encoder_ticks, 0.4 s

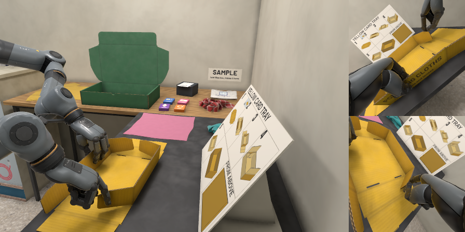R joints 15 31 -25 117 23 -87 28, 534 -178 51, -14 -3 -99, 97 18 -15, 0, tips 35 77 95, 29 109 121, 6 40 65, -13 38 59. L joints 50 60 -80 124 17 -56 76, 508 58 38, 7 -3 -100, -93 36 -7, 0, tips 17 -39 123, 24 -53 124, 6 -53 123, -13 -51 120. Torso joints 632. Base. Camera 721 -630 444, 7 93 -35, 100 -7 1
2213,2405,1768,3376,2313,1057,2369,0,35,77,95,29,109,121,6,40,65,-13,38,59,2612,2726,1133,3458,2246,1406,2908,0,17,-39,123,24,-53,124,6,-53,123,-13,-51,120,632,0,0,2048

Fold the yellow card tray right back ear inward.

2253,2377,1722,3354,2312,1059,2360,0,35,77,95,30,109,121,6,39,65,-13,38,59,2610,2722,1131,3452,2245,1408,2909,0,20,-63,113,23,-39,118,6,-47,121,-13,-48,119,632,0,0,2048
